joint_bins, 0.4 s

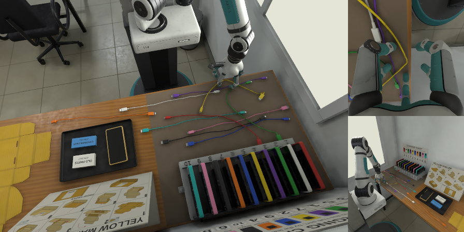R joints -47 23 125 1 32 -77, 346 314 838, 0 1 -100, -55 83 1, 80, tips 0 -48 147, 45 -15 147, 28 39 147, -28 38 147, -45 -14 147. Torso joints 634. Base. Camera 808 -36 1599, -38 6 -92, 20 98 -2

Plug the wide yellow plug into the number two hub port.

128 116 123 128 145 128 129 128 128 128 128 128 128 128 128 128 128 128 128 128 128 128 128 128 128 128
